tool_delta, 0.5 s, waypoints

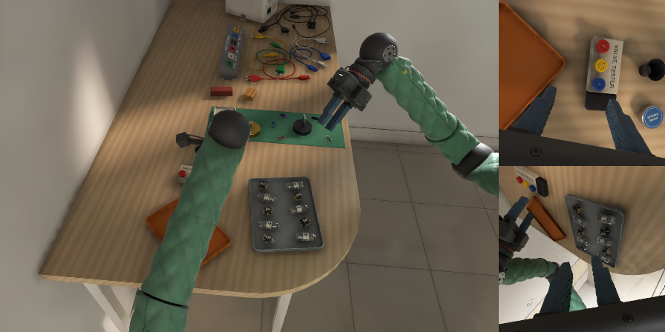R 213 602 675, -55 65 -52, 71 70 13, 25. L -85 704 579, -29 94 20, 32 -10 94, 62. Camera 781, 2 75 66, 100 -3 0

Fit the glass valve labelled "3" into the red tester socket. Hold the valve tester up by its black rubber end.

R501490563474505466500 L486544519515492491500
